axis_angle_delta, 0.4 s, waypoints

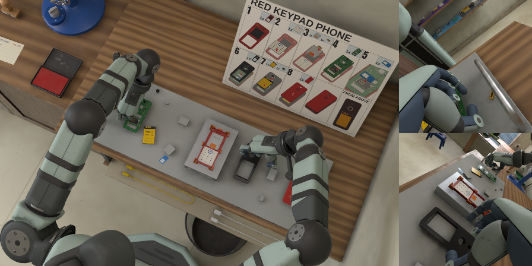R 502 -188 887, -22 -1 -97, 1 100 -1, 36, tips 13 6 94, 13 73 95, 5 36 62, -8 34 55. L 493 223 846, -2 24 -97, 99 10 0, 11, tips 14 -23 90, 15 -56 92, 5 -37 62, -8 -34 56. Base. Camera 118 -203 2201, 28 14 -95, 42 -91 -1

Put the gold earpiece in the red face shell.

right position: 0.0 0.0 0.0; gripper: 3.6; thumb: 0.0 0.0 0.0; index: 0.0 -0.1 0.0; middle: 0.0 0.0 0.0; ring: 0.0 0.0 0.0
left position: -0.4 2.8 -2.2; gripper: 1.1; thumb: 0.0 0.0 0.0; index: 0.0 0.0 0.0; middle: 0.0 0.1 0.0; ring: 0.0 0.0 -0.1
base: 0.0 0.0 0.0
